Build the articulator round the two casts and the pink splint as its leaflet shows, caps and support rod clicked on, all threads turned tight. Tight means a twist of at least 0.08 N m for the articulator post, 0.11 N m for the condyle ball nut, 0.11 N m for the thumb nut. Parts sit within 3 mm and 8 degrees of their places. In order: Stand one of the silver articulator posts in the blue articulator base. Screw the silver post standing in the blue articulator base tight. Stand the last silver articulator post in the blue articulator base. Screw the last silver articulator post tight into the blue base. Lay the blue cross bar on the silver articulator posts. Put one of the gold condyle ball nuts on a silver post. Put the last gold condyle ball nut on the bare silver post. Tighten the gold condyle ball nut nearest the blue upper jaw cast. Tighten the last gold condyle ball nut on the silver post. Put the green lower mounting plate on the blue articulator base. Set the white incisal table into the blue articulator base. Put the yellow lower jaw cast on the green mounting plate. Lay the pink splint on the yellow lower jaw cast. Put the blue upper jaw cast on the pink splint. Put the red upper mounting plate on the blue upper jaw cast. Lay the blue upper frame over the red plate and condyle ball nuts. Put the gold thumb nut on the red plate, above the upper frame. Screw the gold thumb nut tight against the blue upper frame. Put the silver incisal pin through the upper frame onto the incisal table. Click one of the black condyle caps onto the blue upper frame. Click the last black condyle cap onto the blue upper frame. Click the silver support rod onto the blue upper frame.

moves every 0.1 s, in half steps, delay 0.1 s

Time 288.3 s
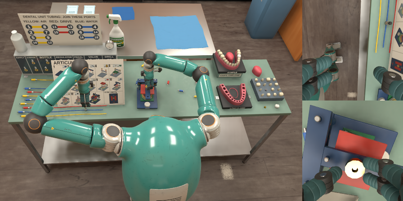C554 R522816507500600499553499415026t500478646i512521646m488521647e593769489 L444773445500600500496500600053t500536645i512466647m488465647e401744390

R499500498500388500500
R499500498499390503500
R499500498499390503500
R499500498500390500500
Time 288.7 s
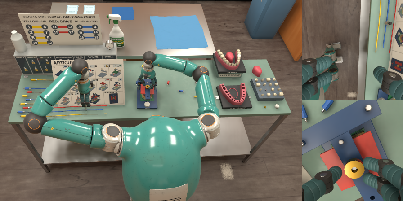C554 R522816506500600499600500492026t500478646i512521646m488521647e593769489 L444773445500600500496500600053t500536645i512466647m488465647e401744390

R499500498500388500500
R501502497500390500500
R501502497498390501500
R502500499498388501500
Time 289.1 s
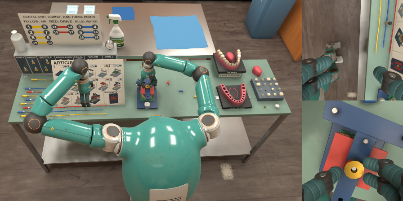C554 R522816506500600499574500567026t500478646i512521646m488521647e593769489 L444773445500600500496500600053t500536645i512466647m488465647e401744390

R502500499499390503500
R502500499501390502500
R503500501500388500500
R503500501500388500500
